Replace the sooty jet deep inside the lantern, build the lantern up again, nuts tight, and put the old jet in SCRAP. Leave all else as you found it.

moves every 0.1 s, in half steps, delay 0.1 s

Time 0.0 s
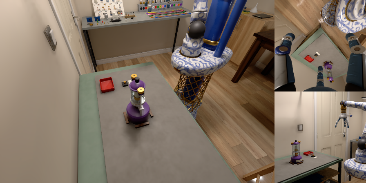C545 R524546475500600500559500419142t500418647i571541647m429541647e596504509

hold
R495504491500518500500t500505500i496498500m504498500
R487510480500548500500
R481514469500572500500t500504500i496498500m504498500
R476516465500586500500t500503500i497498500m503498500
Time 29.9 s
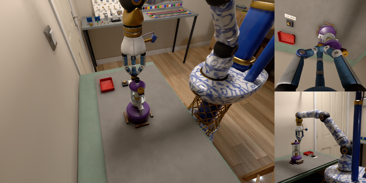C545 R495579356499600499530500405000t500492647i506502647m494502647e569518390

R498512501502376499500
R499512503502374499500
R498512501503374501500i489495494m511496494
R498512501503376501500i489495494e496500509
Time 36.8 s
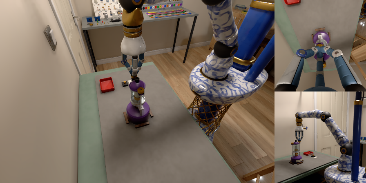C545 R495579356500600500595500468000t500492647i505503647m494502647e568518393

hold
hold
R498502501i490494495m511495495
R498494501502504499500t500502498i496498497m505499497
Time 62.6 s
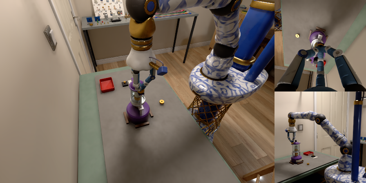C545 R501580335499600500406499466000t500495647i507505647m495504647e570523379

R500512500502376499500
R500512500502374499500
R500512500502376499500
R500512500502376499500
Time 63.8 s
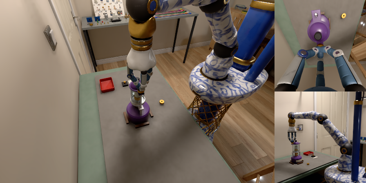C545 R501580335500600499599500489000t500494647i506505647m494504647e564523387

R500512500503384501500
R498512501503426501500
R498512501502470499500
hold
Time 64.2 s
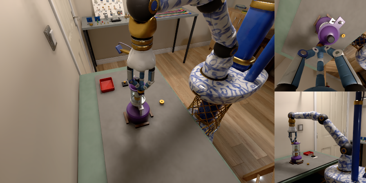C545 R501580335499600500590501543000t500494647i506504647m494504647e563523389

hold
R498504501
R498496501502506499500
R499494503500548500500
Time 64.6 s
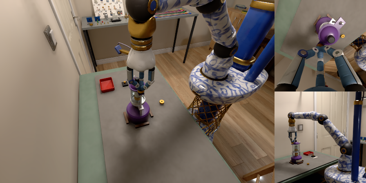C545 R501579335500600500591500542000t500494647i507504647m494504647e563524388

R501494502498594501500
R502498499498616501500
R501500497499620498500
R500500500499622498500
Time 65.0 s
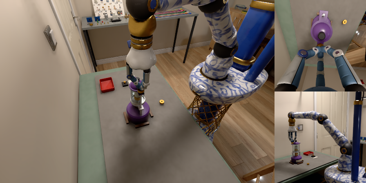C545 R501579335500600500594500466000t500494647i507504647m494504647e565523386

R499500503500622500500
R500500500500622500500
R500500500498620501500t500505498i495497497m506495497
R500500500498622501500
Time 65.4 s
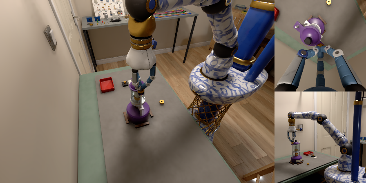C545 R501579335500600500532500405000t500494647i507504647m494504647e567522384

R501498502499622498500m506496497
R500500500499622498500t500505497e510504481
R499500498499620498500
R500498500498620501500
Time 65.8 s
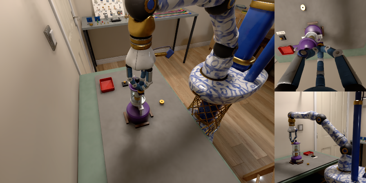C545 R501579335500600500446500416000t500493647i507504647m494504648e569523380

R500500500498622501500i495497497
R501500502500622500500
R500500500499622498500m506497496
R500500500497622499500t500504497
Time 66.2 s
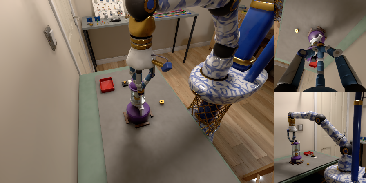C545 R501579335500600500401500490000t500493647i507504647m494504648e570523378

R500500500500622500500
R500500500500622500500t500504498
R500502500500622500500m505497497
R501500502498620501500
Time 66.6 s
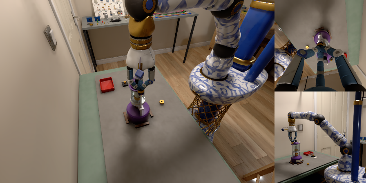C545 R501579335500600500430500571000t500493647i507504647m494504647e572524375

R501498502498620501500
R500498500499622498500
R500500500499622498500
R500502500500622500500
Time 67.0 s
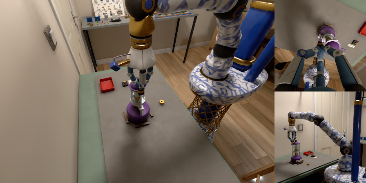C545 R501579335500600500512500599000t500493647i507504647m494504647e573525372

R500502500500614500500
R500508500500570500500
R500514500500526500500
R500514500
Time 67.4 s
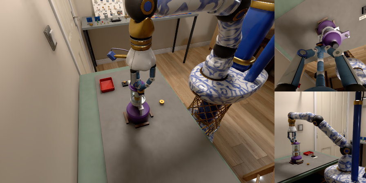C545 R501580335500600500562500579000t500493647i507504647m494504647e574525371

R500514500500492500500t500507496i491495495m509495495
R500516500502450499500t500508496m510494495
R500514500502404499500
R499514498502382499500t500508496i491495495e495500507
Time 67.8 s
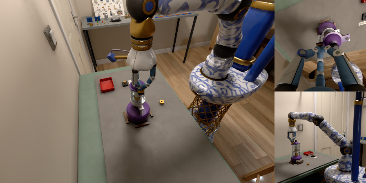C545 R501580335499600500532500595000t500493647i507504646m495504646e574524372

R499514498502376499500e495498507
R499514498502374499500e494496510
R499514498502374499500t500509497m510494495e493496513
R500514500502376499500
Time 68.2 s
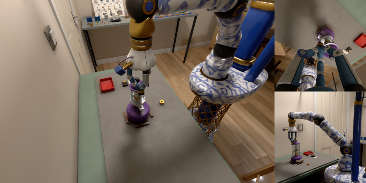C545 R501580335500600500446500584000t500494646i507504646m495504647e573524374

R500514500502376499500
R498514501502376499500t500508496
R498514501502376499500
R500514500502374499500
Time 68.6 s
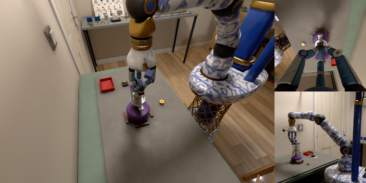C545 R501580335500600500401500511000t500495647i507505647m495505647e571523377

R500514500502374499500
R498514501502376499500
R500514500502374499500
R500514500502376499500
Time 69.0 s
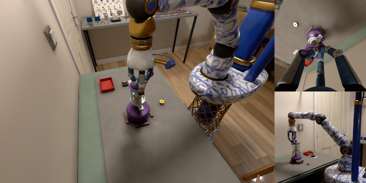C545 R501580335500600500430499429000t500495647i507505647m495505647e569522380

R500514500502376499500
R500514500502376499500
R500514500502376499500
R500514500502374499500
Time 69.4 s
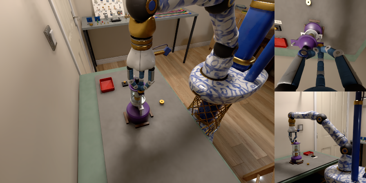C545 R501579335499600499512499401000t500495647i507505647m495505647e567522383

R500514500503374501500
R500514500503376501500
R500514500504376498500i491494495
R498514501504376498500
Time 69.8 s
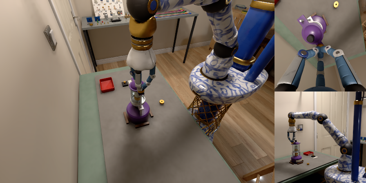C545 R501579335499600500585500447000t500495647i507505647m495504647e565523386

R498514501502376499500
R498514501502374499500
R498514501503384501500
R498514501503424501500
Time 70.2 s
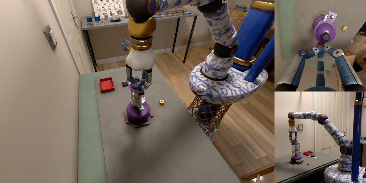C545 R501579335499600500595501531000t500495647i507504647m495504647e563523388

R498514501502470499500
R498514501
hold
R498512501
R498504501
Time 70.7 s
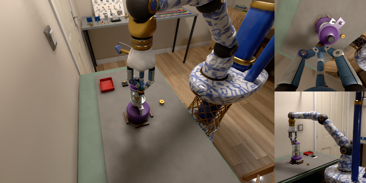C545 R501579335500600500590501543000t500494647i507504647m495504647e563523389

R498496501502506499500
R498494501500548500500
R500494500498594501500
R503496501498616501500
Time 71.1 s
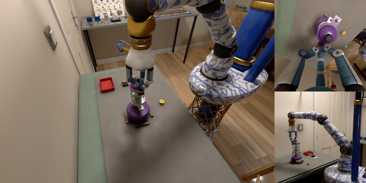C545 R501579335500600500600500509000t500494647i507504647m495505647e564523388

R500500500499620498500
R500500500499622498500
R500500500500622500500
R500500500500622500500t500506498i494496497m507495496
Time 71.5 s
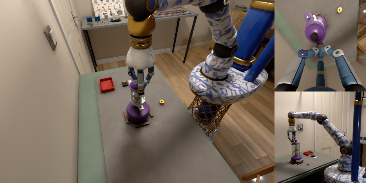C545 R501579335500600500570500429000t500494647i507504647m495505647e566523385

R500500500498622501500t500505498m506495497
R500500500498620501500t500504497i495497497m506496496
R501498502499622498500t500504497m506496496
R500500500499622498500
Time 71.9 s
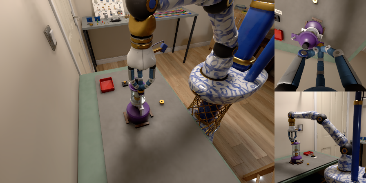C545 R501578335500600500488500401000t500493647i507504647m494504647e567522383

R498502501500622500500
R500500500498620501500
R500500500498620501500
R500500500497622499500e510504481
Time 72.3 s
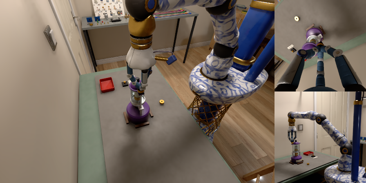C545 R501579335500600500415500447000t500493647i507504647m494504647e569523380

R500500500499622498500
R500498500500622500500
R500500500500622500500m505497497
R501502502498622501500
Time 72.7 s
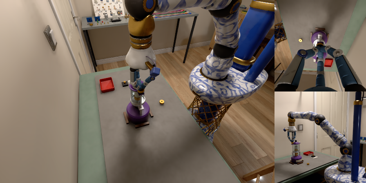C545 R501578335500600500406500534000t500493647i507504647m494504647e571524376

R501500502498622501500
R502498499499622498500
R500500500499620498500t500504498
R500502500500620500500
